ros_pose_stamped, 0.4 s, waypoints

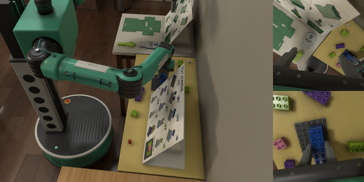R 632 -48 58, 2 7 -100, 99 -11 1, 31. L 664 272 325, -1 0 -100, 35 -94 0, 110. Camera 486 -1036 1061, 0 66 -75, 100 0 0
right_pose: {position: {x: 0.6322, y: -0.0478, z: 0.0580}, orientation: {x: -0.744, y: -0.667, z: -0.029, w: 0.018}}
right_gripper: {position: 0.0307}
left_pose: {position: {x: 0.6644, y: 0.2716, z: 0.3248}, orientation: {x: 0.984, y: 0.178, z: -0.003, w: 0.002}}
left_gripper: {position: 0.1100}

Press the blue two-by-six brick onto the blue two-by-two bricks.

right_pose: {position: {x: 0.6334, y: -0.0470, z: 0.0512}, orientation: {x: -0.738, y: -0.674, z: -0.029, w: 0.019}}
right_gripper: {position: 0.0000}
left_pose: {position: {x: 0.6645, y: 0.2719, z: 0.3247}, orientation: {x: 0.984, y: 0.178, z: -0.003, w: 0.002}}
